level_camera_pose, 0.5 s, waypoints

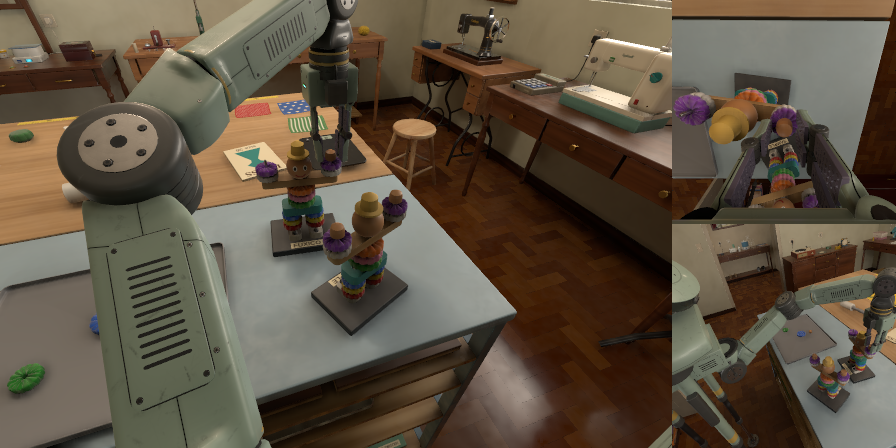R -11 281 556, 0 100 0, 95 0 31, 30. Base. Camera 1338, 0 64 77, 100 0 0
R497570389500600500595500531030 B500500500

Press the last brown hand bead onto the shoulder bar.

R484554383500600500595500531030
